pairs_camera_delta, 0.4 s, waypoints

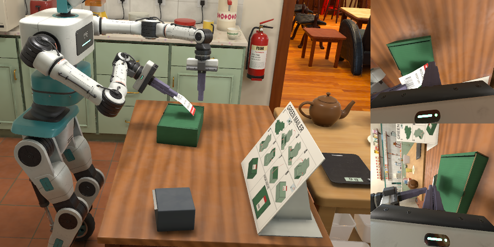R -46 -120 1819, 85 52 9, -51 75 41, 0. L 67 -111 1863, -4 97 25, 99 7 -12, 0. Base. Camera 1614, 5 -91 -41

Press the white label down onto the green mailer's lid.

R: position x=+4 y=+23 z=+10 rotation rx=+0.1 ry=-0.2 rz=-0.1 | L: position x=-2 y=+3 z=-1 rotation rx=+0.4 ry=-0.1 rz=+0.1 | base forward=+0 left=+0 turn_left=+0.0
